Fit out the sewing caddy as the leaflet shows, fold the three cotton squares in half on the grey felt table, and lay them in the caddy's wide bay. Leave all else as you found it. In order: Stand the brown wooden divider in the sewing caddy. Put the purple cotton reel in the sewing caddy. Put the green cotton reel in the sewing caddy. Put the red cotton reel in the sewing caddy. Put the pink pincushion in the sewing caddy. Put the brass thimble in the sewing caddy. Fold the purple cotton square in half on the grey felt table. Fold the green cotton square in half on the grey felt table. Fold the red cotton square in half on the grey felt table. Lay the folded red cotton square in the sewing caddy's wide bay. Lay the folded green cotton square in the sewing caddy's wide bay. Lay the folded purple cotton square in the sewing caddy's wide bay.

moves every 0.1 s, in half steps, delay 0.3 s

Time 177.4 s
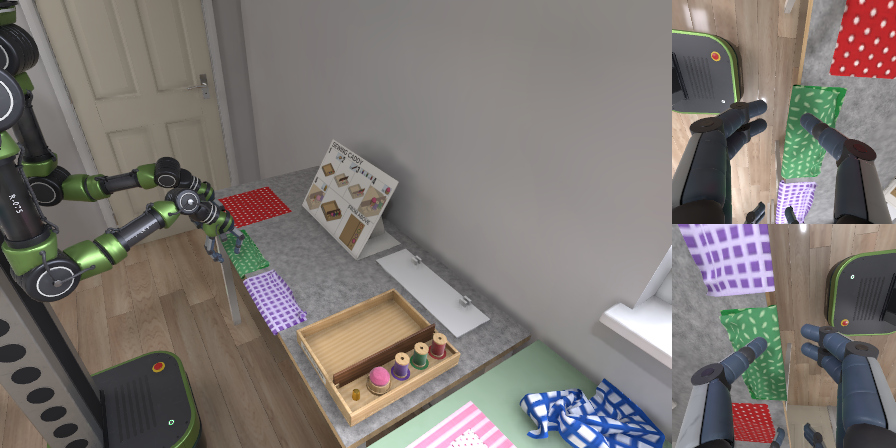C534 R416687491509599505414510450037t500473646i512527647m488526647e344638411 L390687536509599505586490549036t500527646i512473647m488474647e285637510

B500536500
B501547500
B501555500
B501561500
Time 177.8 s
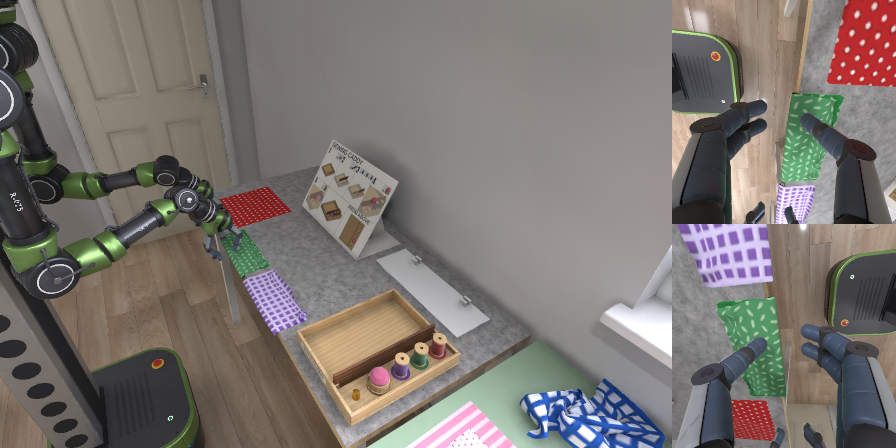C534 R414687495508599506414510450037t500473646i512527647m488526647e341638415 L387687540509599506586490549036t500527646i512473647m488474647e282637514

B500564500
L499498497 B500565500
B501563500
B501559500
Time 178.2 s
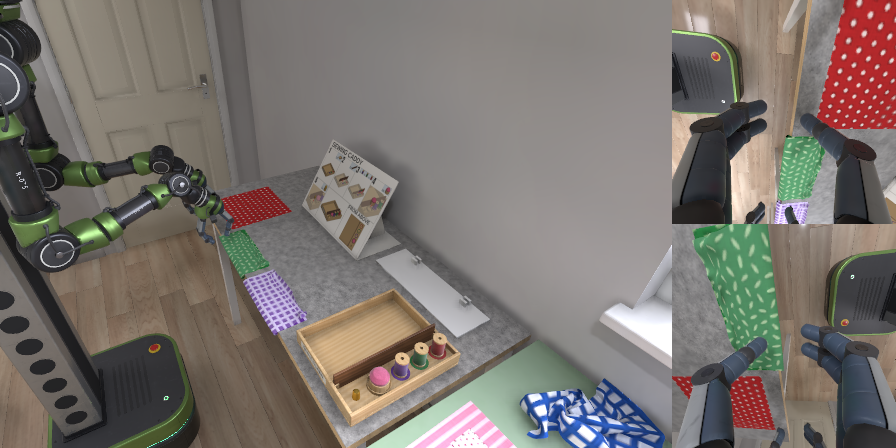C534 R401687518509599505414510450037t500472646i512527647m488526647e331638434 L375687562509599505586490549036t500527646i512473647m488474647e271637533

B500552500
B500544500
B501534500
B500522500
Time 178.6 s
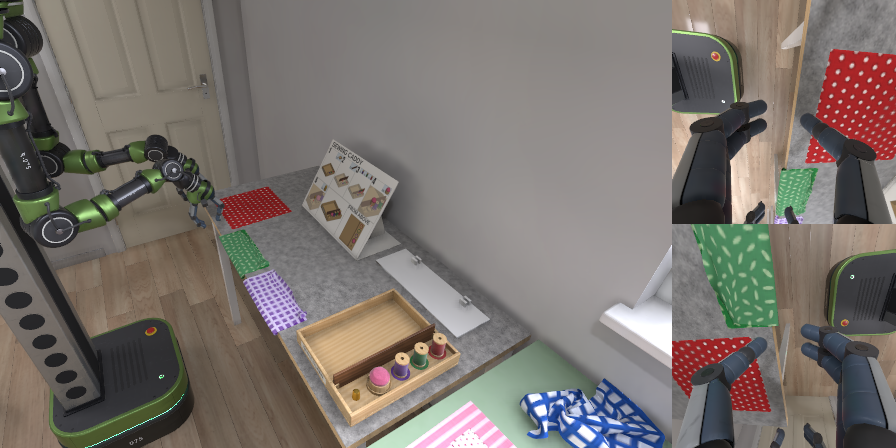C534 R388687540509599505414510450037t500473646i512527647m488526647e318638457 L362687585509599505586490549036t500527646i512473647m488474647e258637557

B500509500
hold
hold
hold
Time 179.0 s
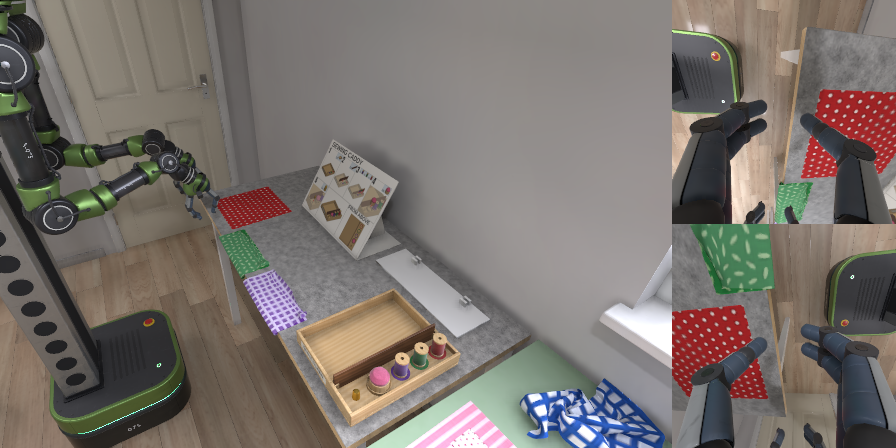C534 R382687552509599505414510450037t500473646i512527647m488526647e310638470 L356687597509599505586490549036t500527646i512473647m488474647e251637570

hold
hold
hold
hold
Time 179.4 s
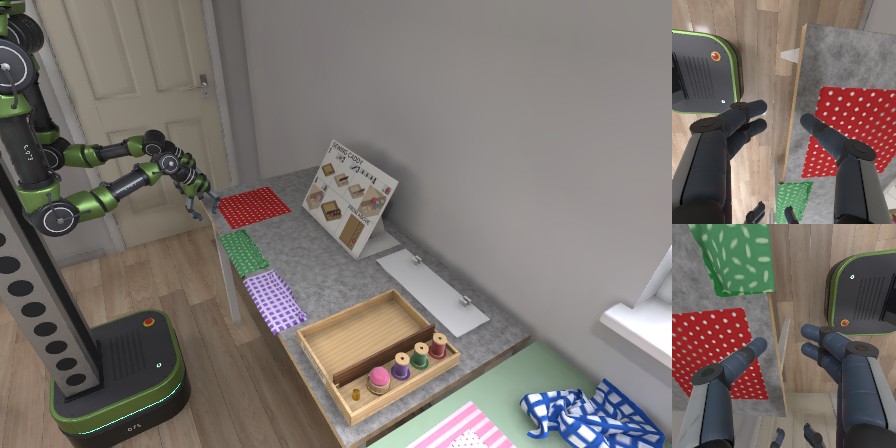C534 R383687550509599506414510450037t500473646i512527647m488526647e310638471 L357687595509599505586490549036t500527646i512473647m488474647e251637570

hold
hold
R514506507503500495500 L515504506503500495500
R532512517506500488500 L532512517506500488500
